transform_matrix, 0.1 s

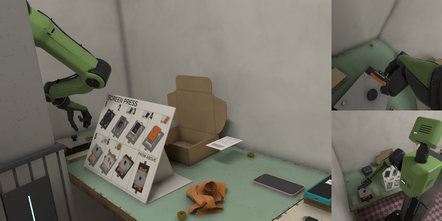R 257 -463 94, 0 -6 -100, -11 -99 6, 29, tips 15 25 124, 24 69 125, 6 69 125, -10 40 66. Base. Camera -1056 348 528, 67 -70 -26, -74 -67 -10
matrix: 0.994 -0.105 0.000 0.257 -0.105 -0.993 -0.057 -0.463 0.006 0.057 -0.998 0.094; gripper: 0.029; thumb: 0.015 0.025 0.124; index: 0.024 0.069 0.125; middle: 0.006 0.069 0.125; ring: -0.010 0.040 0.066
base: 0.000 0.000 0.000

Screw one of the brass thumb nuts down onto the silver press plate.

matrix: 0.995 0.104 0.009 0.251 0.104 -0.993 -0.048 -0.465 0.004 0.048 -0.999 0.093; thumb: 0.014 0.025 0.124; ring: -0.010 0.041 0.065
